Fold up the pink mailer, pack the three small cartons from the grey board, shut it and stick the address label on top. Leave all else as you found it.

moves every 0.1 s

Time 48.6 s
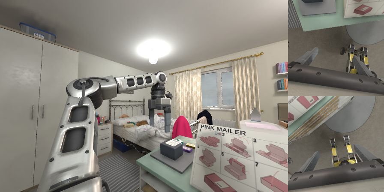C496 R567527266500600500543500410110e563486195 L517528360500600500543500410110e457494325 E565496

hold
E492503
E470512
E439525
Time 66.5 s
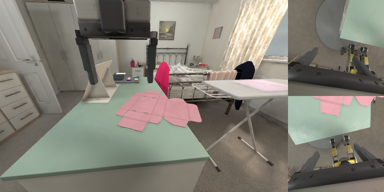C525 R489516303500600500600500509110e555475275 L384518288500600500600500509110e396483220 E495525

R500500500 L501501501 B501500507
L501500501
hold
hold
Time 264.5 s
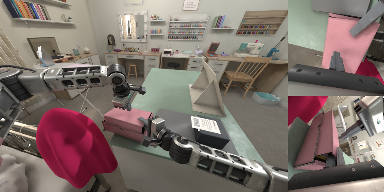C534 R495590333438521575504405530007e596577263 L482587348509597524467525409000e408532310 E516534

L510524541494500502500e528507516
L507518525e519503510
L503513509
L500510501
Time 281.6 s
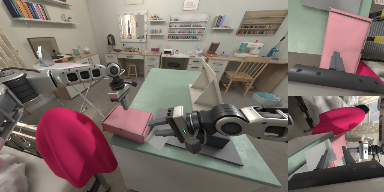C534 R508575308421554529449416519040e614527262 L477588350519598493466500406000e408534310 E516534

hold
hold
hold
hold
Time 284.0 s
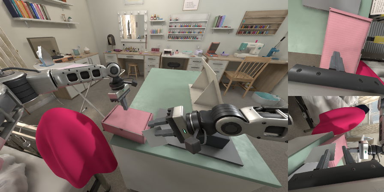C534 R508575308421554529449416519040e614527262 L477589350519598493466500406000e408534310 E516534

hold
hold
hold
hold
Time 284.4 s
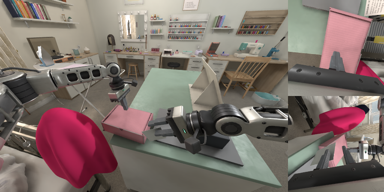C534 R508575308421554529449416519040e614527262 L477589350519598493466500406000e408534310 E516534

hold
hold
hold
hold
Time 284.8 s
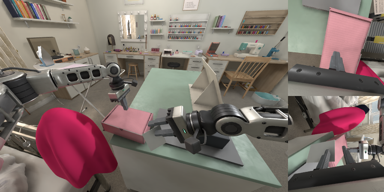C534 R508575308421554529449416519040e614527262 L477589350519598493466500406000e408534310 E516534

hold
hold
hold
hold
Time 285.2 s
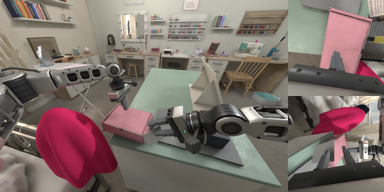C534 R508575308421554529449416519040e614527262 L477589350519598493466500406000e408534310 E516534

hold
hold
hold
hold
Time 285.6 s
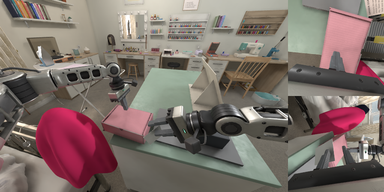C534 R508575308421554529449416519040e614527262 L477589350519598493466500406000e408534310 E516534

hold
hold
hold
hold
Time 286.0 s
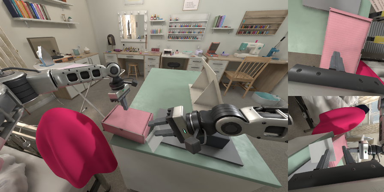C534 R508575308421554529449416519040e614527262 L477589350519598493466500406000e408534310 E516534

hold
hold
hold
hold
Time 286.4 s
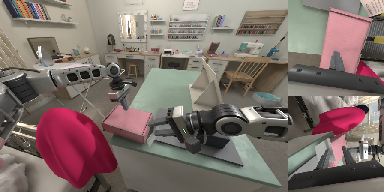C534 R508575308421554529449416519040e614527262 L477589350519598493466500406000e408534310 E516534

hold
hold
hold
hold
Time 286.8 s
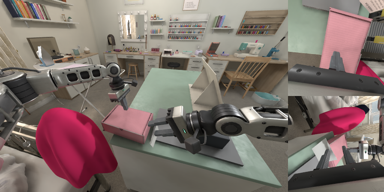C534 R508575308421554529449416519040e614527262 L477589350519598493466500406000e408534310 E516534

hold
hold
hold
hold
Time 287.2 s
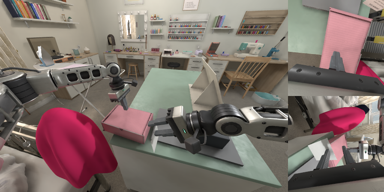C534 R508575308421554529449416519040e614527262 L477589350519598493466500406000e408534310 E516534

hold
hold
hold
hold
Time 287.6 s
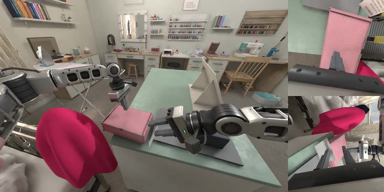C534 R508575308421554529449416519040e614527262 L477589350519598493466500406000e408534310 E516534

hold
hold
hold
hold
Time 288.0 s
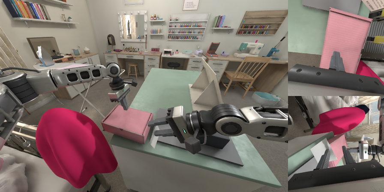C534 R508575308421554529449416519040e614527262 L477589350519598493466500406000e408534310 E516534

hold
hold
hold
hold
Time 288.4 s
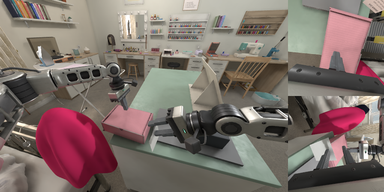C534 R508575308421554529449416519040e614527262 L477589350519598493466500406000e408534310 E516534

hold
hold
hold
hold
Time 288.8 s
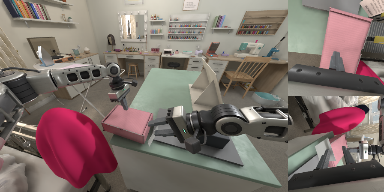C534 R508575308421554529449416519040e614527262 L477589350519598493466500406000e408534310 E516534

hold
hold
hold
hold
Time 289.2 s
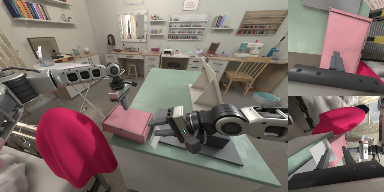C534 R508575308421554529449416519040e614527262 L477589350519598493466500406000e408534310 E516534

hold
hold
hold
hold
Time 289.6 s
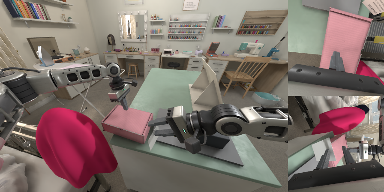C534 R508575308421554529449416519040e614527262 L477589350519598493466500406000e408534310 E516534

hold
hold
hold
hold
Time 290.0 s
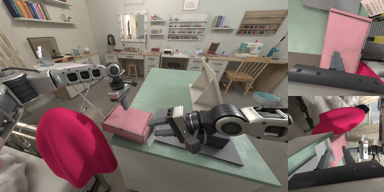C534 R508575308421554529449416519040e614527262 L477589350519598493466500406000e408534310 E516534

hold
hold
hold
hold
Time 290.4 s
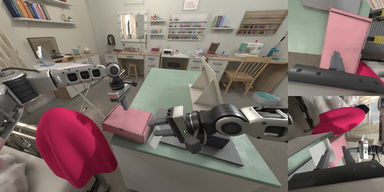C534 R508575308421554529449416519040e614527262 L477589350519598493466500406000e408534310 E516534

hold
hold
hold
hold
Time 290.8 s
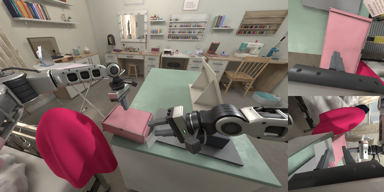C534 R508575308421554529449416519040e614527262 L477589350519598493466500406000e408534310 E516534

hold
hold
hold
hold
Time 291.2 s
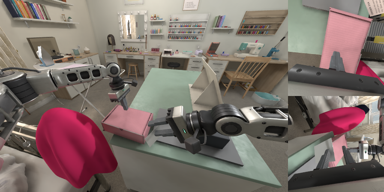C534 R508575308421554529449416519040e614527262 L477589350519598493466500406000e408534310 E516534

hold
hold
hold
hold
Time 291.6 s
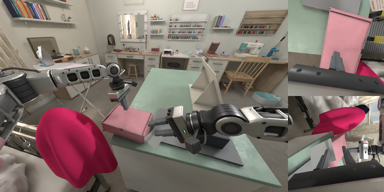C534 R508575308421554529449416519040e614527262 L477589350519598493466500406000e408534310 E516534

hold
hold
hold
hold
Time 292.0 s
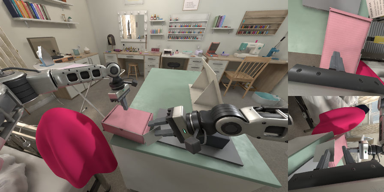C534 R508575308421554529449416519040e614527262 L477589350519598493466500406000e408534310 E516534

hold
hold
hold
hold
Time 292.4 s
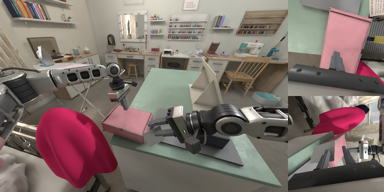C534 R508575308421554529449416519040e614527262 L477589350519598493466500406000e408534310 E516534

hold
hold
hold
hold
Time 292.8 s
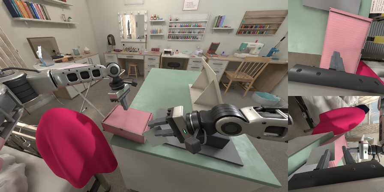C534 R508575308421554529449416519040e614527262 L477589350519598493466500406000e408534310 E516534

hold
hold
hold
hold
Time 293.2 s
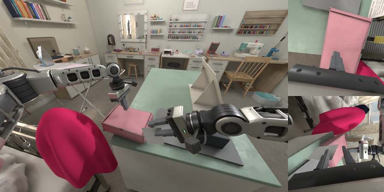C534 R508575308421554529449416519040e614527262 L477589350519598493466500406000e408534310 E516534

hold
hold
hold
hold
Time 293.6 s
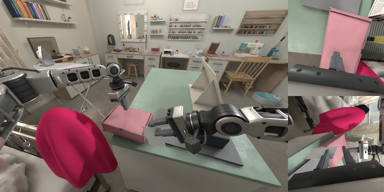C534 R508575308421554529449416519040e614527262 L477589350519598493466500406000e408534310 E516534

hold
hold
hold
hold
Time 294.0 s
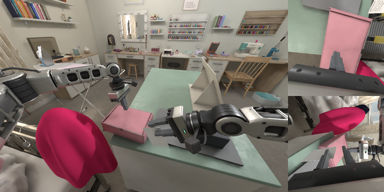C534 R508575308421554529449416519040e614527262 L477589350519598493466500406000e408534310 E516534

R501495502 L500480500
R502489504 L500464500500500499540
R503487504 L501470498498500493540
R502487504e501494498 L501487497495500488540e489500493
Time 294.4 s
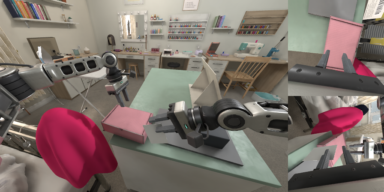C534 R509571310421555529449416519040e615527261 L477578350526596491466501406052e407531309 E516534

R501486505 L500495496494500485524
R501484506 L500495495494500484500
R502485506 L500495495494500484500
R502484507 L501494496494499484500
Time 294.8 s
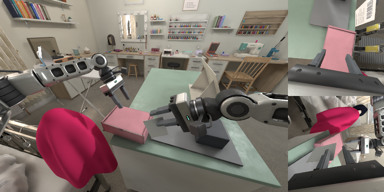C534 R510565312421555529449416519040e615525261 L477576347547587483466500406064e402535305 E516534

R502485507 L501494496494499484500
R501486507 L500494496494500484500
R498489511 L500494496494500484500
R497494516 L500494496495500484500
